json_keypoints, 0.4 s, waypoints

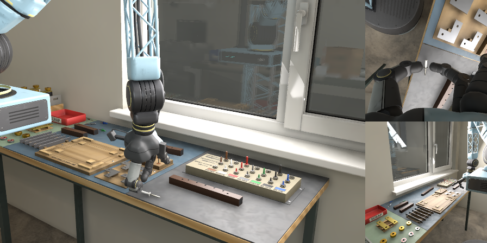R 319 -306 39, 15 17 -97, 95 25 19, 14, tips 0 -20 158, 30 125 157, 0 18 161, -30 123 159. Camera -450 -945 509, 80 53 -27, 55 -83 2
{"arm": {"points": [300.6, -327.0, 156.1, 302.2, -310.7, 36.0, 334.9, -302.2, 42.5], "thumb": [0.0, -20.0, 158.2], "index": [30.3, 124.7, 156.6], "middle": [0.0, 17.7, 160.5], "ring": [-30.3, 122.8, 158.7]}}

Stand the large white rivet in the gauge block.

{"arm": {"points": [308.7, -329.8, 139.0, 310.7, -313.6, 18.9, 343.7, -305.9, 25.4], "thumb": [0.0, -20.3, 158.2], "index": [30.3, 124.2, 156.8], "middle": [0.0, 18.5, 160.5], "ring": [-30.3, 125.2, 156.8]}}
